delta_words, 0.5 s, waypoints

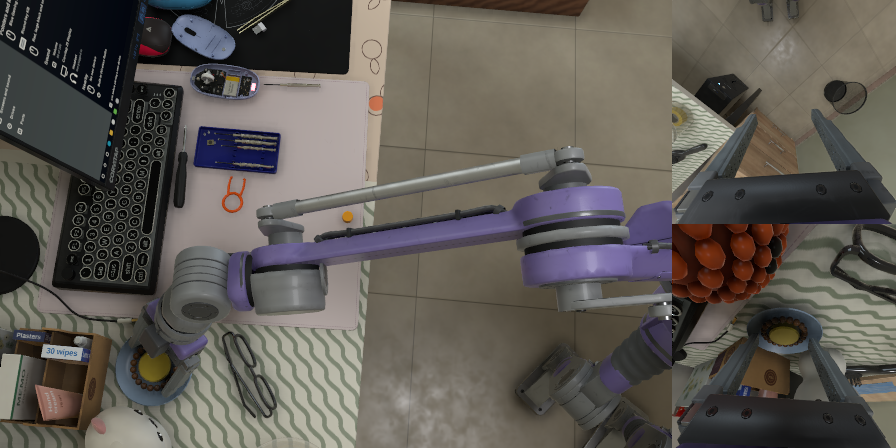R -246 1025 81, -42 85 -31, 60 0 -80, 73. L 267 827 -304, 0 100 0, 73 0 -69, 80. Camera 1054, 1 96 27, 100 -1 0

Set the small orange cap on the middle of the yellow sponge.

R right 11 up 30 away 12 L right 0
